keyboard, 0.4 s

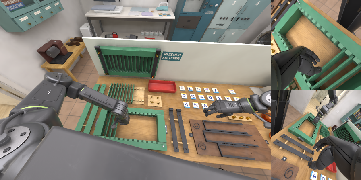R 398 457 162, 0 100 0, -97 0 26, 40, tips 13 13 104, 20 66 105, 5 66 105, -8 34 56, -18 33 50. L -106 625 172, -59 81 6, -80 -59 8, 14, tips 13 -26 105, 20 -52 105, 5 -53 105, -8 -34 55, -18 -34 48. Base. Camera 689, 0 82 57, 100 0 0

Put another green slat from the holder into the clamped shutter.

L> d27 r9 w82 k1 q1 l12 little 0 0 1
